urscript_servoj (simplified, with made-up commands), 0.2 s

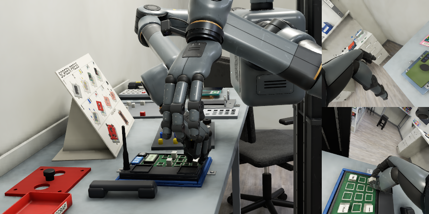R joints 101 10 -88 100 122 -55 -49, 261 199 43, 7 -17 -98, -84 53 -15, 2, tips 17 33 125, 25 60 126, 6 44 69, -13 41 61. L joints -42 61 64 134 53 -106 61, 283 597 248, -2 2 -100, -39 -92 -1, 96, tips 17 13 122, 29 -106 123, 6 -107 125, -18 -107 121. Torso joints 636. Base. Camera 297 1381 460, 4 -97 -23, -100 -2 -6
right: servoj([1.7712, 0.1700, -1.5415, 1.7536, 2.1370, -0.9616, -0.8479])
right: rq_move(249)
right: set_thumb([0.017, 0.033, 0.125])
right: set_index([0.025, 0.060, 0.126])
right: set_middle([0.006, 0.044, 0.069])
right: set_ring([-0.013, 0.041, 0.061])
left: servoj([-0.7283, 1.0614, 1.1224, 2.3325, 0.9228, -1.8422, 1.0698])
left: rq_move(0)
left: set_thumb([0.017, 0.013, 0.122])
left: set_index([0.029, -0.106, 0.123])
left: set_middle([0.006, -0.107, 0.125])
left: set_ring([-0.018, -0.107, 0.121])
set_torso([0.636])
set_base([0.000, 0.000, 0.0000])

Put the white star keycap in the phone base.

right: rq_move(244)
right: set_thumb([0.017, 0.032, 0.125])
right: set_index([0.025, 0.063, 0.126])
right: set_middle([0.006, 0.044, 0.070])
set_base([0.000, 0.000, -0.0001])
